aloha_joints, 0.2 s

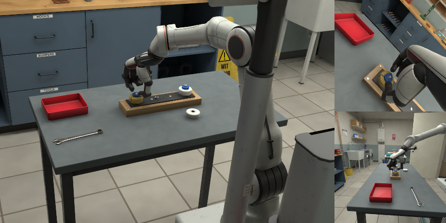R joints -8 12 99 1 38 -27, 686 130 67, -1 -1 -100, 95 31 -1, 19, tips 24 38 155, 24 95 156, 9 61 105, -14 57 93, -30 56 85. Torso joints 376. Camera -655 621 791, 79 -37 -49, -39 -92 6
[-0.137, 0.218, 1.726, 0.011, 0.665, -0.467, 0.14, 0.024, 0.038, 0.155, 0.024, 0.095, 0.156, 0.009, 0.061, 0.105, -0.014, 0.057, 0.093, -0.030, 0.056, 0.085, 0.376]

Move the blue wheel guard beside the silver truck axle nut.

[-0.134, 0.222, 1.740, 0.035, 0.640, -0.477, 0.14, 0.024, 0.038, 0.155, 0.024, 0.095, 0.156, 0.009, 0.062, 0.105, -0.014, 0.057, 0.093, -0.030, 0.056, 0.084, 0.376]
